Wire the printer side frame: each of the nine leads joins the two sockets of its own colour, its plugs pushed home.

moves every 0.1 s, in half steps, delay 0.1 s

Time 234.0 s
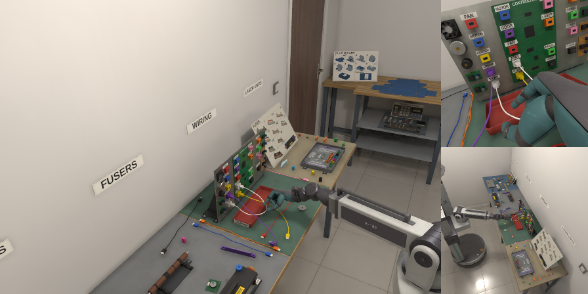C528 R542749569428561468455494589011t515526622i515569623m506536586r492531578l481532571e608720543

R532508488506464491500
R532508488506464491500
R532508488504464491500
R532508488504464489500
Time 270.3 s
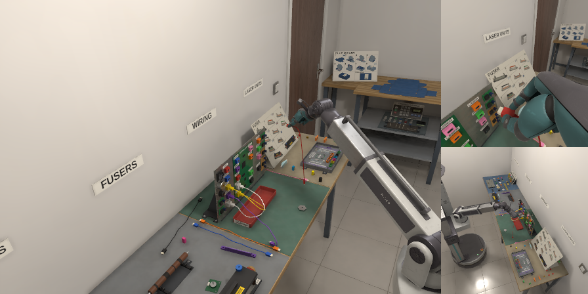C528 R576672632438577517526500597000t520536622i516562622m507533570r492528564l483531557e613649576

R486460454500518500500r500501500l501500502
R478478435500528500500i501493498m500500502
R476494423500534500500t499510496i501492498m500500501
R475500417500536500500t499512496i501490498l501500501
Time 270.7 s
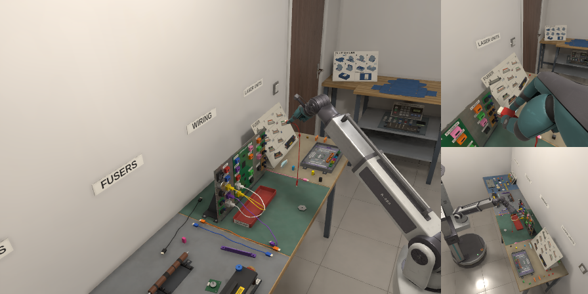C528 R573665619442576529544500590000t520535623i516562622m507533572r492529565l483531557e604642561

R475502417500536498500t500513495i502488497m500500499r499500498l501500500
R475502417500536498500t500514495i502485496
R475502419500536500500t500515494i502484495
R475502419500536500500t501516493i503483495m500500499
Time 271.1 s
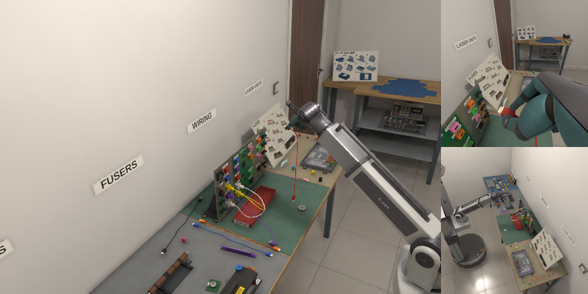C528 R569665604451576542564500576000t519536622i516562622m507533571r492529564l483531557e594642547

R473504419498536498500
R474504421498534498500
R477504429498532500500
R481514442498526500500
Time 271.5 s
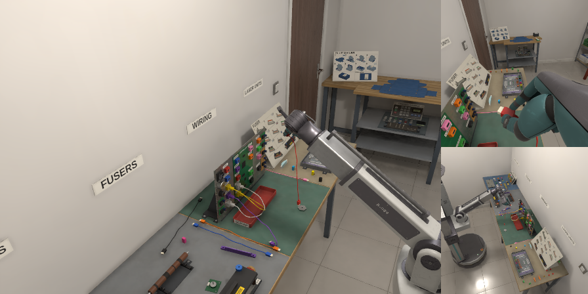C528 R565665587463576553582500557000t520536622i516562622m507533570r492529564l483531557e580643531

R484526456500520498500
R489532475
R495532493498504498500t499513495i501486496
R496524501t499512496i501488497
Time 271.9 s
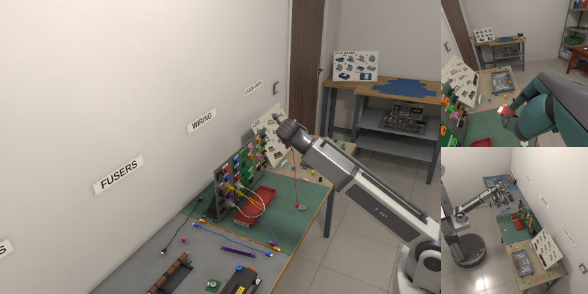C528 R563671579470576558589499546000t520536622i516562622m507533570r492529564l483531557e573648524

R498514502t498507498i501493498
R498508500t499506498m500500501l500500501
Rr500500499l500500502
Rt500507498m500500502
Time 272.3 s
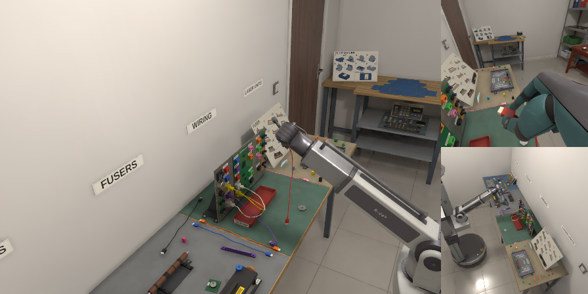C528 R562673579471577557589500546000t519535622i516562622m507533571r492529564l483531557e572649523

R498500502
hold
hold
hold
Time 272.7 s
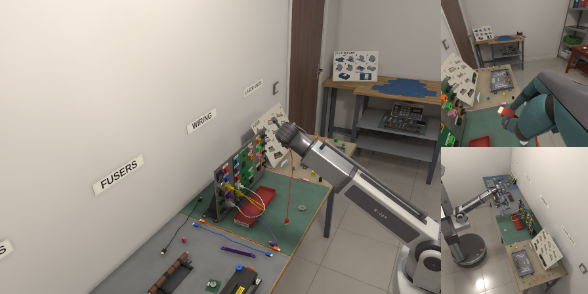C528 R562673579471577557589500546000t519535623i516562622m507533572r492529564l482531558e572649524

hold
hold
hold
hold
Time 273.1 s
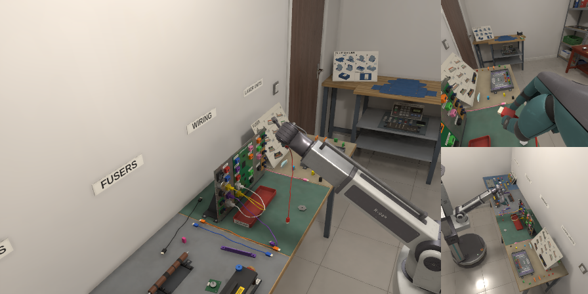C528 R562673579471577557589500546000t519535623i516562622m507533572r492529564l482531558e572649524

hold
hold
hold
hold
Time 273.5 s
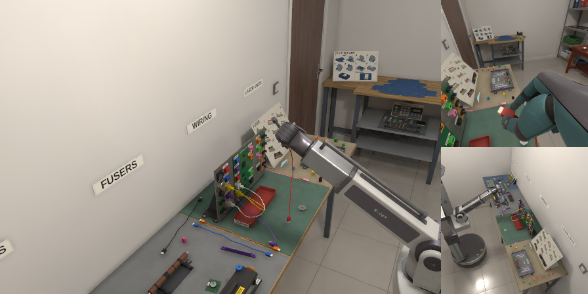C528 R562673579471577557589500546000t519535623i516562622m507533572r492529564l482531558e572649524

hold
hold
hold
hold
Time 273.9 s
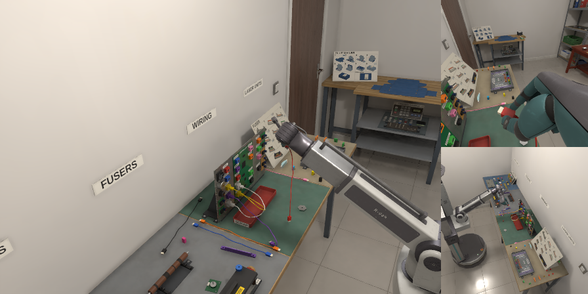C528 R562673579471577557589500546000t519535623i516562622m507533572r492529564l482531558e572649524

R497508505t501509497i501492499r499500500l501500501
R494516509t501510496i501491498m500500499r500500499
R492518512l501500500
R494518513t500509497m500500498r500500498
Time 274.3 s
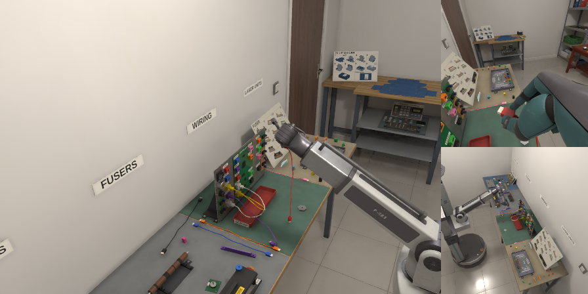C528 R562676580471577557589500546000t519536622i516562622m507533572r492529565l483531558e572651525

R493518516
R489518520l501500500
R483516529
R478512538
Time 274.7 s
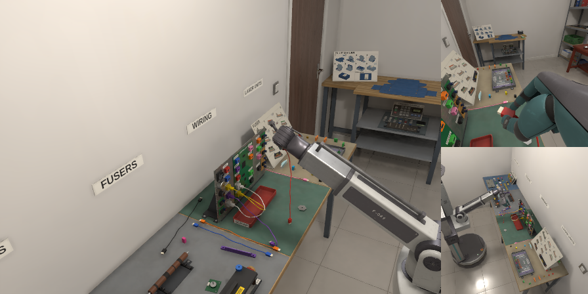C528 R560679584471577557589500546000t519535622i516562622m507533570r492529564l483531557e570654527

R476512545
R474514547
R471520554
R468528561
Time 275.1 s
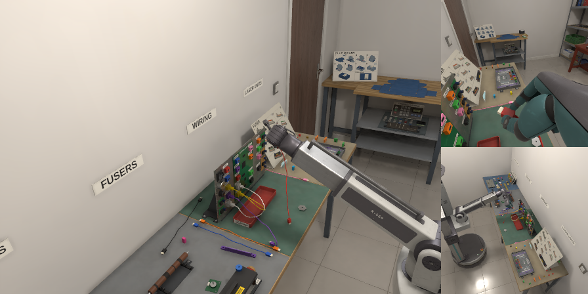C528 R555682594471577557589500546000t519535622i516562622m507533570r492529564l483531557e565656535

R462538562500496502500t499511497i501490498
R457548556500492502500t500513496i502488497
R454564537500484500500t500514495i502485496
R450578513500476500500t501516493i503483495
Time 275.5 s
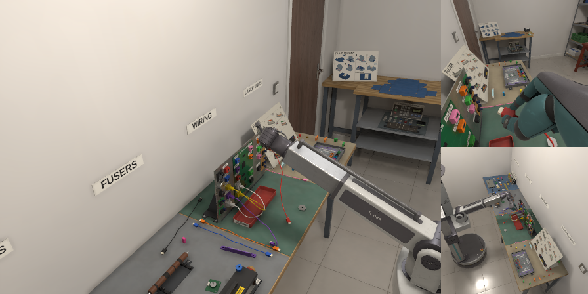C528 R545693607467577555586500551000t519536623i516562622m507533570r492529564l483531557e558665548

R448586493500470500500t501518492i503481494
R450590483500468500500t501520491i504479493
R450590481500466500500
R450590481500464500500
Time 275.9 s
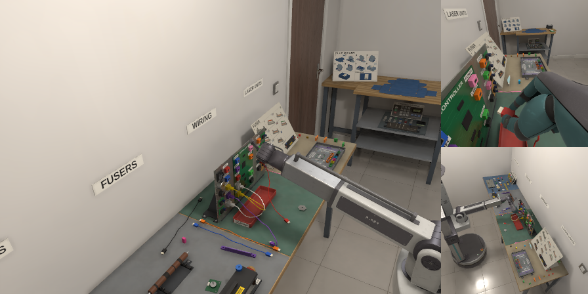C528 R533712604456577546572500570000t519536622i518561622m507533570r492529564l483531557e557682546

R450588481500466502500i501480493
R450580485500470502500
R451560497500478500500
R453536510500486500500
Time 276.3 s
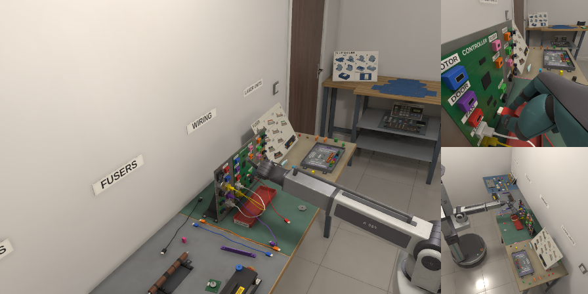C528 R524728602447576537557500582000t519536622i517561622m507533570r492529564l483531557e557694544

R464516515
R476506512
Rt501517493i502483495l501500500
R496502501t500510496i501489497m500500499
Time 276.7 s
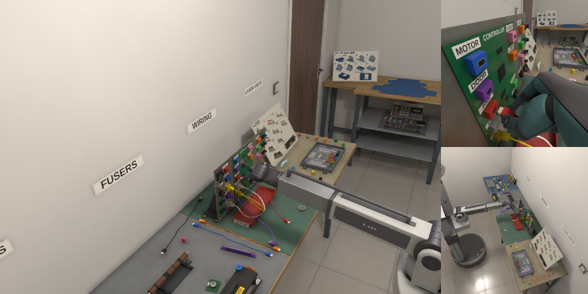C528 R517731604446576535554500584000t519536622i516561622m507533570r492529564l483531557e552698547

Rt500508497i501491498
hold
hold
R497500505504492497500t500509497
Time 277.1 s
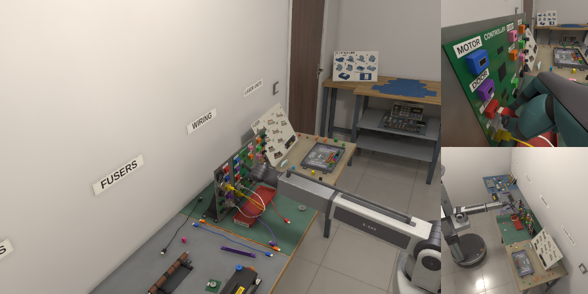C528 R517732604446576535553500585000t519535623i516561622m507533570r492529564l483531557e552698547

R493500507507484495500
R493500505505488495500
R494500503
R494500503
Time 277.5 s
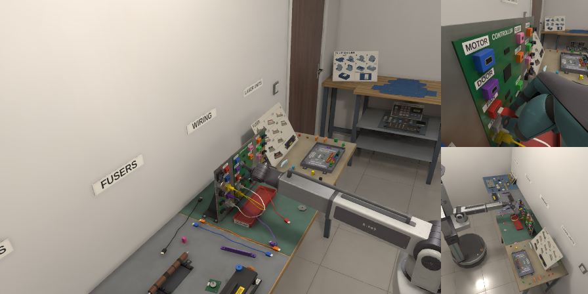C528 R515732605445577533547495588000t519535623i516561622m507533570r492529564l483531557e553699548

hold
R496498503502500498500
R494498503501500494500
R496500503500496498500
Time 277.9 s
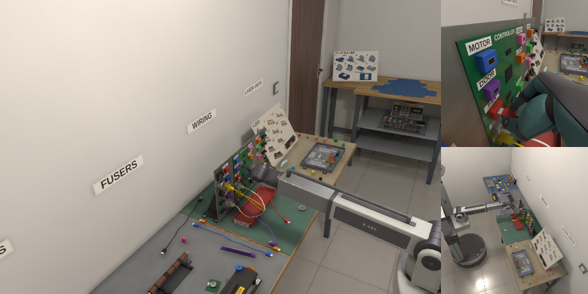C528 R515731605446577534547494588000t519535623i516561622m507533570r492529564l483531557e552699548

R499502504497492507500t501512496i501489498
R500504502497498515500t502514495i502487497
R498504500499506516500t501510497i501492498
R496502499500510510500t501512496i501490498
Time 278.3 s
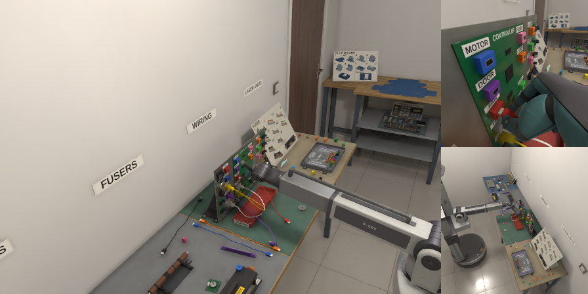C528 R515732606440574532546499589000t519535623i516561622m507533570r492529564l483531557e554700549

R494500499500510500500t501515495i501488497
R494498501502502489500t502517493i502486496
R494496503503494485500t502519492i502484495
R496498503503494493500t503520491i503482494
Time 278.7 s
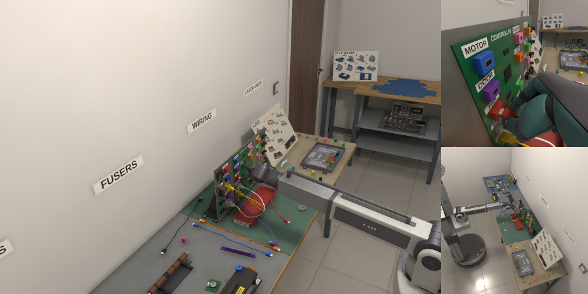C528 R515731605444575534548496587000t519536622i516561622m507533570r492529564l483531557e552700548

R498502502501498504500t502520492i503480494
hold
hold
hold
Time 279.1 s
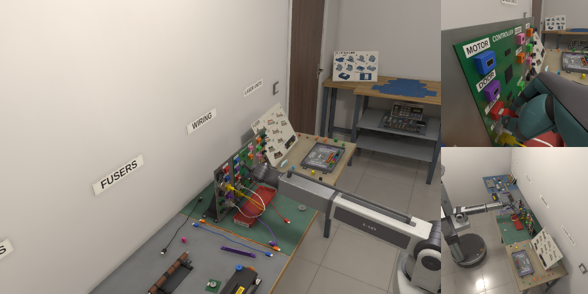C528 R515731606443575534547496588000t519535623i516560622m507533570r492529564l483531557e553700548

R498500500504504497500
R498498500508506497500t502521491i503482494
R498500500510508500500
R498504500513508506500
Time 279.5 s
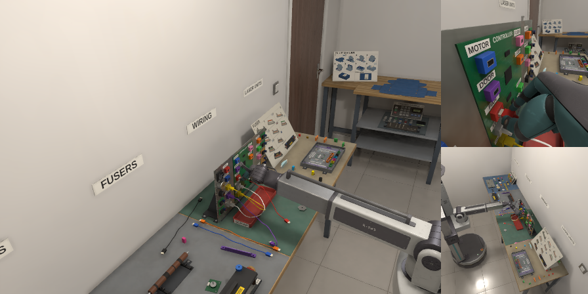C528 R515731605445574539550491586000t519535623i516560622m507533570r492529564l483531557e551701546

R498504502505500507500
R499502508494490503500
R497498509487492496500
R495496505484502493500
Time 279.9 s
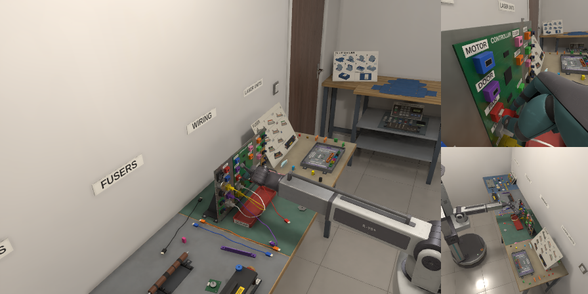C528 R515731606443573537548494588000t518536622i516561622m507533570r492529564l483531557e553701548

R494498501495508493500
R494502499508508497500
R496504501509502503500
R498502502503496506500
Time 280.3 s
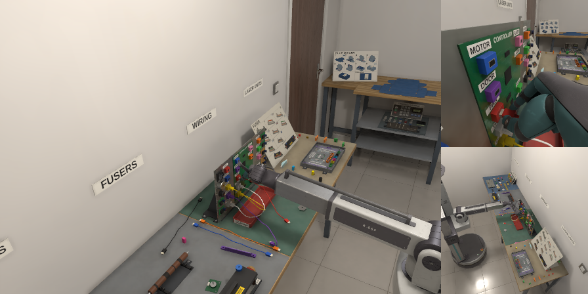C528 R514731606446575539552492585000t518536622i516561622m507533570r492529564l483531557e550700547

R499502504
R497502505500498502500
hold
hold
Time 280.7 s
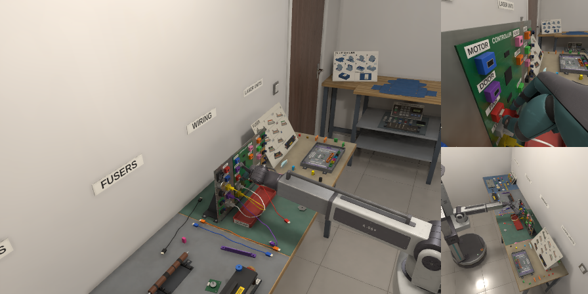C528 R514731606443573539550493586000t518536622i516561622m507533570r492529564l483531557e552701547

R498504502498504513500t504520492i503480494
R500506500501506526500
R498508500507504527500
R498508500510502523500t503521491i503482495
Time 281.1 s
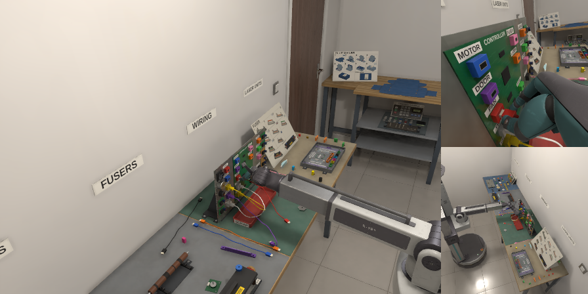C528 R515731606435564542553499585000t519535623i516560622m507533570r492529564l483531557e555704546

R498506500512500522500
R496504501514500522500
R496504501514500520500
R496504501513502518500
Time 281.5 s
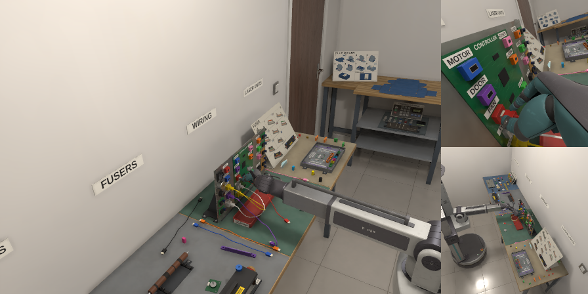C528 R515732606428551547553499585000t520535623i516560622m507533570r492529564l483531557e558710544

R496506501513506514500
R494506501512506508500t498525489i503480493
R495504505505498505500
R497502507496490501500
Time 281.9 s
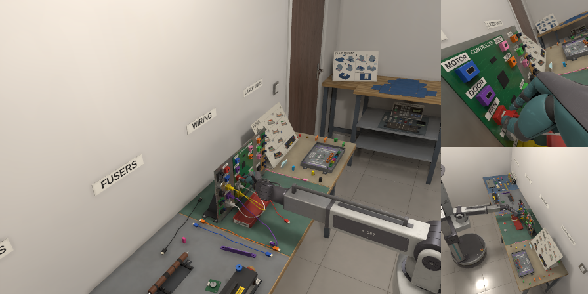C528 R514732606424540552555496583000t516536622i516561622m507533570r492529564l483531557e558716542

R495498505486498499500
R492498503481512497500
R492500501489506498500
R495502505500492498500
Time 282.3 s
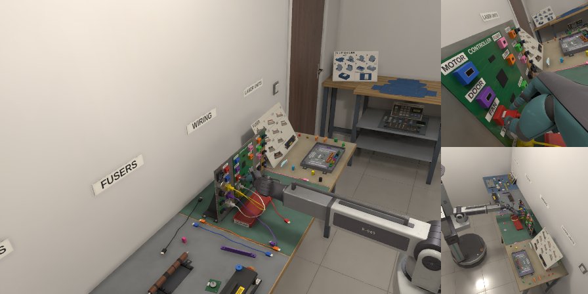C528 R514732606426545550557503582000t514537622i516562622m507533570r492529564l483531557e557712543

R497506507511486502500
R495508507515488505500
R492506503505502505500
R490502500492516501500
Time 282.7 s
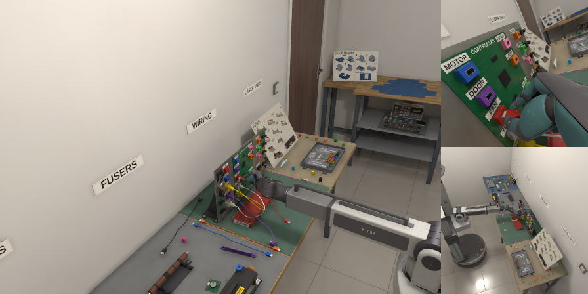C528 R514732606422540548552500585000t514537622i516562622m507533570r492529564l483531557e560715543

R490502502491510497500
R493500505499496496500
hold
hold
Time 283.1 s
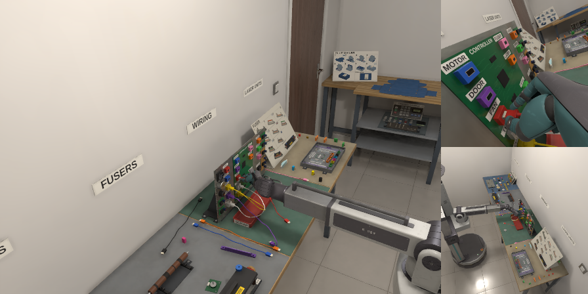C528 R514732606424543549554501584000t514537622i516562622m507533570r492529564l483531557e558713543

R494504503500498500500
hold
hold
R491502504496508509500
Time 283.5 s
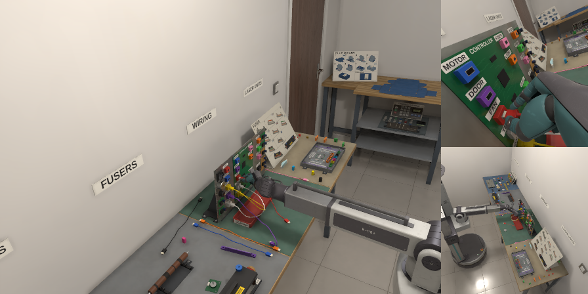C528 R514732606424543548554501584000t514537622i516562622m507533570r492529564l483531557e559713543

R490502502493514518500
R491504504492504512500
R494502509491492504500
R491500508486500499500
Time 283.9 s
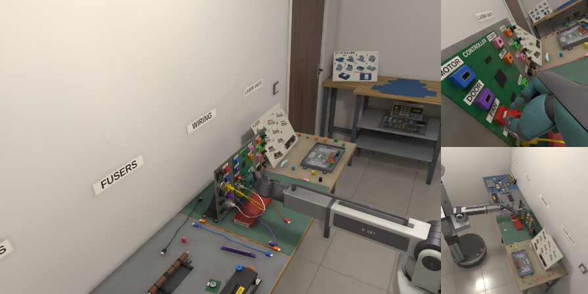C528 R514732606422539548556510582000t513538622i516563622m507533570r492529564l483531557e559713543

R489500504483512497500
R489500504489506498500
R491502506500492498500
R493506507511486502500
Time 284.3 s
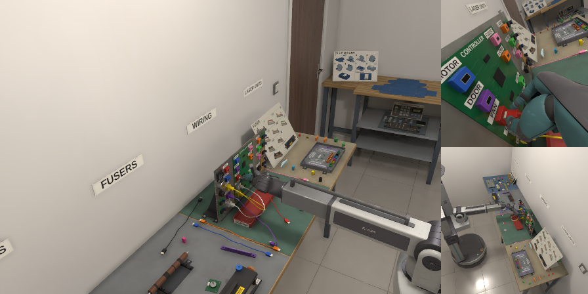C528 R514731606424544548559515579000t512538622i516563622m507533570r492529564l483531557e556709544

R493508505515488505500
R491506504505502505500
R488504502492514501500
R488502502492508499500
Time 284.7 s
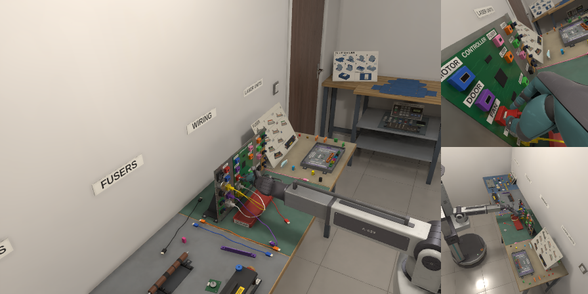C528 R514731606422540548557513581000t512538621i516563622m507533570r492529564l483531557e559712544

R491502504499496496500
R493502505
hold
R492504503500498500500
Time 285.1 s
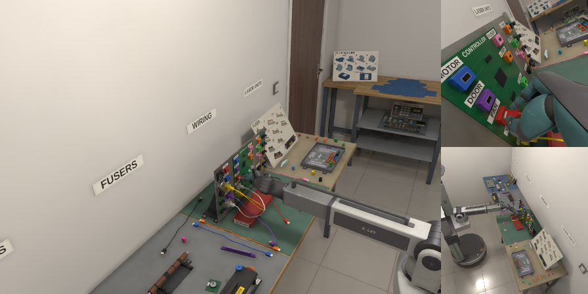C528 R514731606423542548557513581000t512538621i516563622m507533570r492529564l483531557e558711544

hold
hold
R488506502505512503500
R486506499509520506500
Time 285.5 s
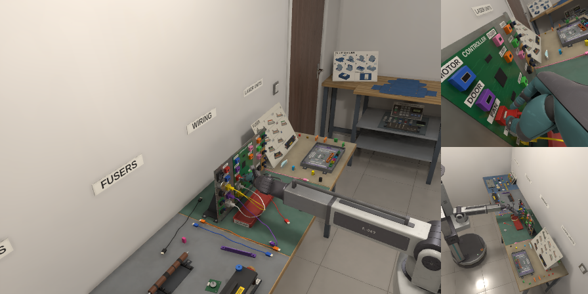C528 R514731606424540551559512580000t512538621i516563622m507533570r492529564l483531557e556712543

R488504502507508503500
R491502508498492500500
R491500508487500498500
R489500506483512495500
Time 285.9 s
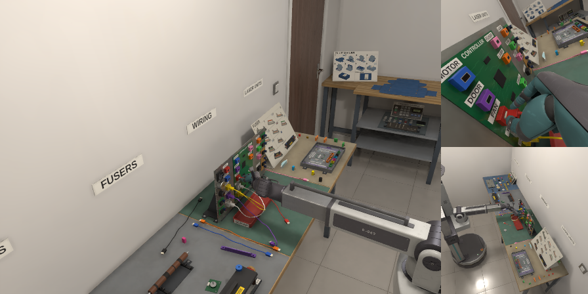C528 R513731606425540553562514577000t512539621i516563622m507533570r492529564l483531557e555711543

R489500504489506496500
R491502506500492500500
R494506509509486504500
R493508507514488508500
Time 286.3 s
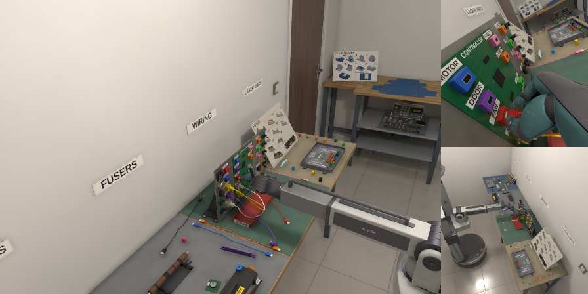C528 R513731606425542551562515577000t512539621i516563622m507533570r492529564l483531557e554709543

R491506504505502505500
R488504502494514501500
R489502504493508497500
R491502506497496496500
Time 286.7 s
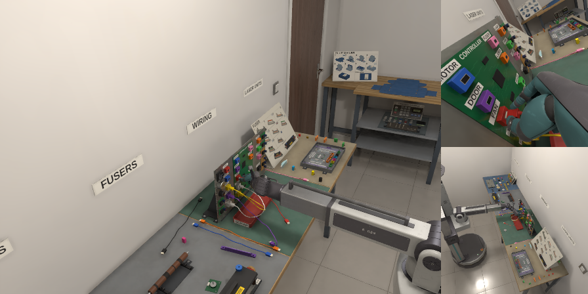C528 R513731606426540554564515576000t512539621i516563622m507533570r492529564l483531557e554711543

R491504506502494498500
R491504506
R491504506500498500500
hold
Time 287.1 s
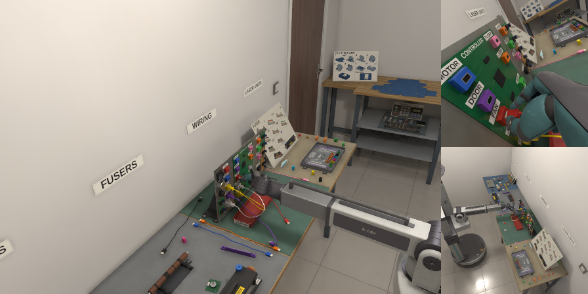C528 R513731606425541552562514577000t512539621i516563622m507533570r492529564l483531557e554711543

hold
R489504504505506503500
R486506502509510506500
R489506506505500503500
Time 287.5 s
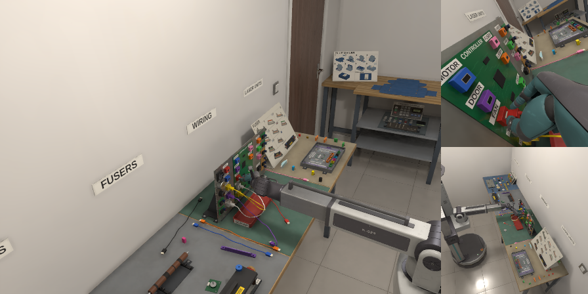C528 R513731606426538555564513576000t512539621i516563622m507533570r492529564l483531557e554711543

R492504510498490500500
R489500508489498498500
R487500506483512495500
R487502506489506496500
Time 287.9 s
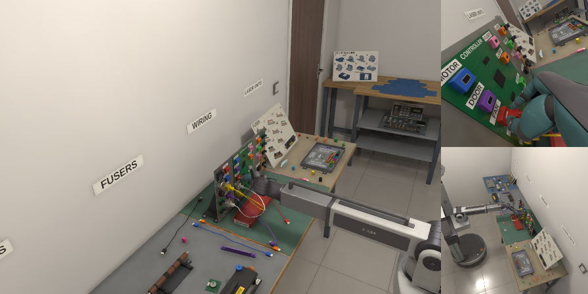C528 R513731606427542554565517574000t511539621i516563622m507533570r492529564l483531557e552709543

R489504508500492500500
R494508509509486504500
R493508507514488508500
R489506506505502505500
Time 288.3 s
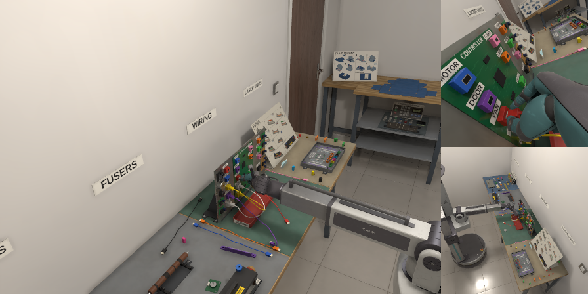C528 R513731606424539551561515578000t511539621i516563622m507533570r492529564l483531557e554710544

R487504504494514501500
R487504504493508497500
R489504506497496496500
R491504508
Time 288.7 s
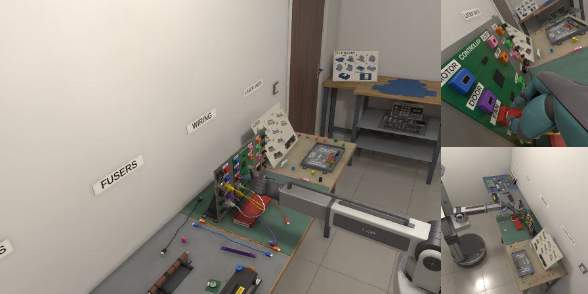C528 R513731606426540554563517575000t511539621i516564622m507533570r492529564l483531557e553710543

R491504508502496500500
hold
hold
R489506504505504503500
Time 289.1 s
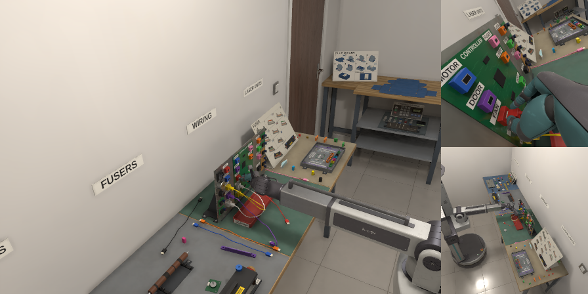C528 R513731606425540553562516577000t511539621i516564622m507533570r492529564l483531557e554711543

R486506502509506504500
R489506506505498503500
R490504510498488500500
R487502508489498498500
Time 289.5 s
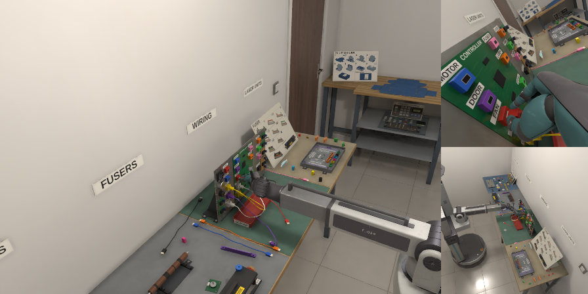C528 R513731606424537553561515578000t511539621i516564622m507533570r492529564l483531557e555712543

R485500507483512495500
R487502506489506496500
R489504508500492500500
R493506507511486504500
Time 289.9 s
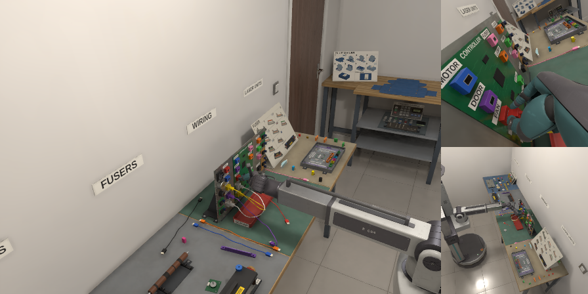C528 R512731606427542553564519574000t511539621i516564622m507533570r492529564l483531557e552709544

R495508507514488508500
R492506503503502506500
R488504502492514501500
R489502504493508497500
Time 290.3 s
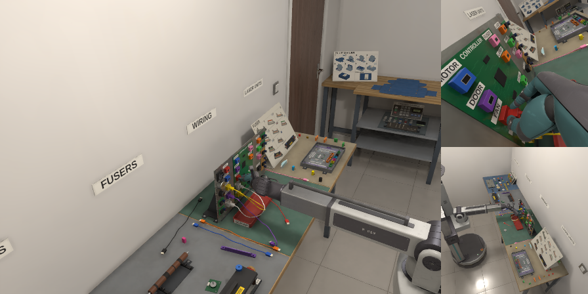C528 R512731606424537553562518576000t511539621i516564622m507533570r492529564l483531557e555712543

R493502505499496496500
R493502505502494498500
hold
hold
